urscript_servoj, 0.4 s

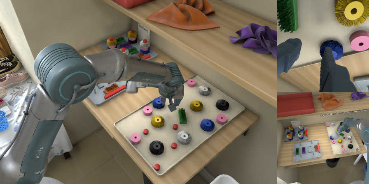R joints 1 29 96 27 42 -65, 663 67 74, 27 30 -91, -72 69 2, 37. Torso joints 25. Base. Camera 155 -412 816, 43 57 -70, 79 -61 -1
servoj([0.0148, 0.5127, 1.6703, 0.4792, 0.7313, -1.1385])
rq_move(150)
set_torso([0.025])
set_base([0.000, 0.000, 0.0000])

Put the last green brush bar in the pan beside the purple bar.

servoj([0.1218, 0.5894, 1.5532, 0.4425, 0.8397, -1.2996])
